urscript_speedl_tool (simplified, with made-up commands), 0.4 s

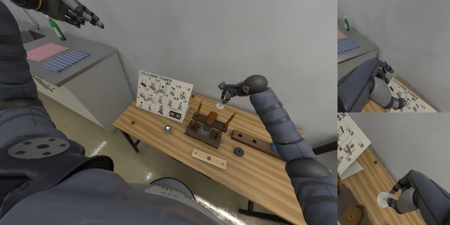R 303 461 428, 0 100 0, 8 0 100, 2, tips 15 35 124, 16 58 125, 7 45 63, -10 42 56, -22 41 51. L -243 119 476, 67 64 37, 49 0 -87, 48, tips 15 -3 125, 15 -90 126, 6 -43 75, -10 -40 66, -21 -39 59. Base. Camera 1452, 0 80 60, 100 0 0

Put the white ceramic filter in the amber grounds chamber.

right: speedl(in_tool([0.101, -0.131, -0.031, 0.00, 0.00, -0.31]), a=5)
right: rq_move(253)
right: set_thumb([0.000, 0.000, 0.000])
right: set_index([0.000, 0.000, 0.000])
right: set_middle([0.000, 0.000, 0.000])
right: set_ring([0.000, 0.000, 0.000])
right: set_little([0.000, 0.000, 0.000])
left: speedl(in_tool([0.000, 0.000, 0.000, 0.00, 0.00, 0.00]), a=5)
left: rq_move(127)
left: set_thumb([0.000, 0.000, 0.000])
left: set_index([0.000, 0.000, 0.000])
left: set_middle([0.000, 0.000, 0.000])
left: set_ring([0.000, 0.000, 0.000])
left: set_little([0.000, 0.000, 0.000])
set_base([0.000, 0.000, 0.000])
